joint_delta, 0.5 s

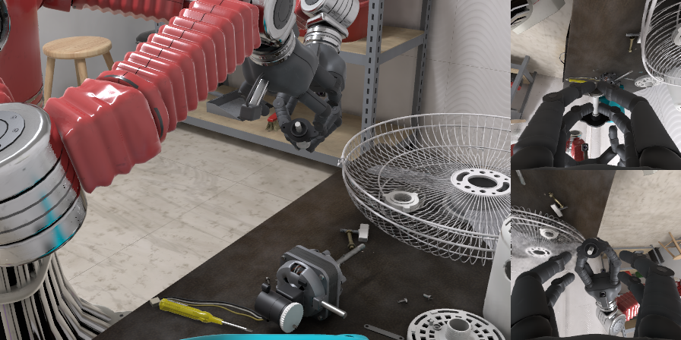R joints 81 69 -53 123 -82 64 87, 533 -196 220, 31 60 -73, -82 56 11, 70, tips 19 -43 147, 18 42 147, -18 42 147, -18 -43 146. L joints 91 7 -70 72 -74 76 35, 554 -160 154, -30 -64 -71, 91 -41 -2, 1, tips 19 9 146, 18 -9 145, -18 -10 144, -18 10 144. Torso joints 191. Camera 375 -1018 521, 11 89 -43, 99 -13 -2

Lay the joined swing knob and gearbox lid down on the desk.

R510594560457636556389501t500500500i500500500m500500500r500500500 L525416403465402484581501t500500500i500500500m500514494r500486493
